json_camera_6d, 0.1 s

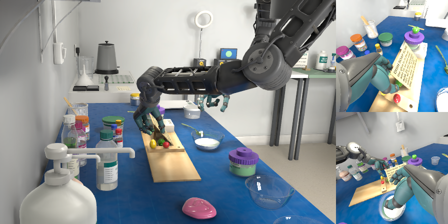R 159 -16 1238, -26 80 -54, -94 -10 32, 59, tips 15 10 124, 24 83 126, 6 84 125, -10 40 66. L -42 63 1200, 40 82 42, 76 -5 -64, 38, tips 15 -20 125, 23 -73 126, 6 -73 125, -10 -41 66. Base. Camera 433, 3 -97 -25
{"right": {"position": [0.159, -0.016, 1.238], "rotation": [-0.201, -0.591, -0.782, -0.944, -0.097, 0.315], "gripper": 0.059, "thumb": [0.015, 0.010, 0.124], "index": [0.024, 0.083, 0.126], "middle": [0.006, 0.084, 0.125], "ring": [-0.010, 0.040, 0.066]}, "left": {"position": [-0.042, 0.063, 1.200], "rotation": [0.506, -0.577, 0.641, 0.763, -0.048, -0.645], "gripper": 0.038, "thumb": [0.015, -0.020, 0.125], "index": [0.023, -0.073, 0.126], "middle": [0.006, -0.073, 0.125], "ring": [-0.010, -0.041, 0.066]}, "base": [0.000, 0.000, 0.000]}

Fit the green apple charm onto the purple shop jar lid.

{"right": {"position": [0.159, -0.016, 1.238], "rotation": [-0.200, -0.591, -0.781, -0.944, -0.097, 0.315], "gripper": 0.058, "thumb": [0.015, 0.010, 0.124], "index": [0.024, 0.084, 0.125], "middle": [0.006, 0.084, 0.125], "ring": [-0.010, 0.041, 0.065]}, "left": {"position": [-0.041, 0.066, 1.201], "rotation": [0.506, -0.577, 0.642, 0.764, -0.047, -0.644], "gripper": 0.038, "thumb": [0.015, -0.020, 0.125], "index": [0.024, -0.073, 0.125], "middle": [0.006, -0.074, 0.125], "ring": [-0.010, -0.040, 0.066]}, "base": [0.000, 0.000, 0.000]}
